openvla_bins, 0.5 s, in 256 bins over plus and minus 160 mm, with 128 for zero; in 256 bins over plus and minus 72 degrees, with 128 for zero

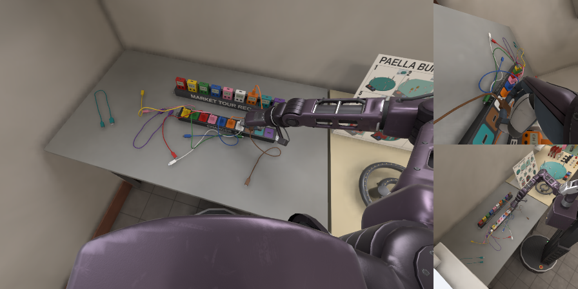R 129 -63 654, 5 19 98, -97 -23 9, 6, tips 15 25 90, 15 51 91, 5 37 54, -8 34 49, -18 33 44. Base. Head 0 63. Camera 1432, 0 -45 -89

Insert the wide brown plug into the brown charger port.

105 135 97 125 127 129 0 128 131 127 128 125 127 128 128 128 127 129 127 128 128 128 128 128 128 128 128
